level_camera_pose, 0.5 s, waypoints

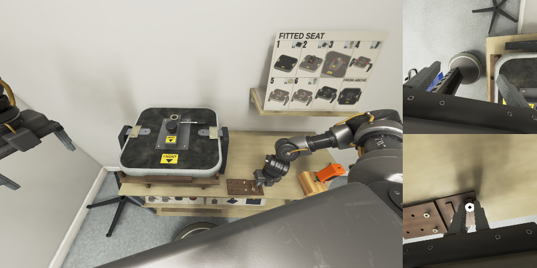R 316 723 261, 0 100 0, 100 0 -2, 17. L -388 300 158, -9 99 -14, 33 16 93, 110. Base. Head -15 50. Camera 753, 0 77 64, 100 0 0
R579681315500600500600500498017 L403575290491599486533516593110 B500500500 E500500

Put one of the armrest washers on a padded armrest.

R557640326500600500600500498000
